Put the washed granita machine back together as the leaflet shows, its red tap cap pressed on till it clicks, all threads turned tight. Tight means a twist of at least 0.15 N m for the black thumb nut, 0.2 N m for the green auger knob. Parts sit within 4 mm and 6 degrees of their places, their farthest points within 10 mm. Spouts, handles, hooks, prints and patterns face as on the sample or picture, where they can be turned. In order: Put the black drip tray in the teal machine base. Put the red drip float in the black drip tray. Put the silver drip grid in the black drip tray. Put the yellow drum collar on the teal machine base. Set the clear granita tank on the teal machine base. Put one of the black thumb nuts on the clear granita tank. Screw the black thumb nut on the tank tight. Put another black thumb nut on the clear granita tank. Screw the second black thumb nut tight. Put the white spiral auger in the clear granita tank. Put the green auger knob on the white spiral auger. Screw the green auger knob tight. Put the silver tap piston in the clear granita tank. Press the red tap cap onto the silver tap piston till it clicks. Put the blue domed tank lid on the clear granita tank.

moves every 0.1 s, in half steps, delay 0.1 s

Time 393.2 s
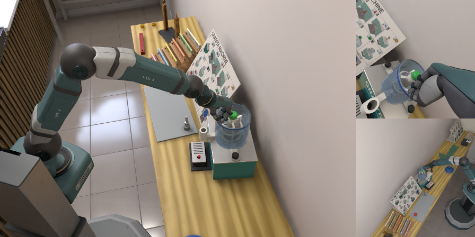C548 R524724446502600493594500534000t513538622i521540621m506545621e423629417

R505504502t506529486m499491495
Rt507530485
hold
Rm499490494
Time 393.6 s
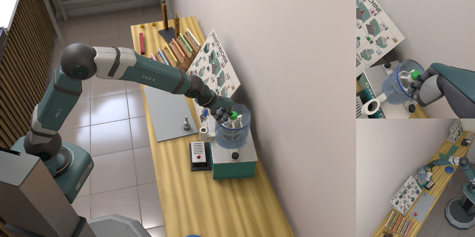C548 R524724446502600493594501534000t513539622i522541622m506545621e423629417

hold
Rt506522490i498496498m499494497
Rt505518492i499498499m499496498
R505502502t505508496i502506501m500505501
Rt503492500i504521504m500516503
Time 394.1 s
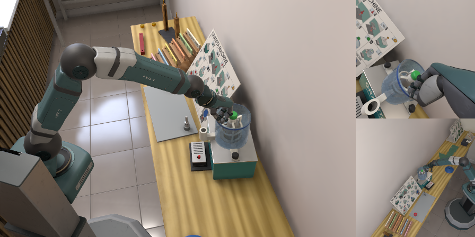C548 R524724446502600493594501534000t513539622i522542622m504545621e423629417

Rt503481502i504531504m500524504
R503502503499496498500t502479502i502526502m501522503
R497502503489482494500t502480502i500516500m501517501
R495502504477464488500i498506499m501508500
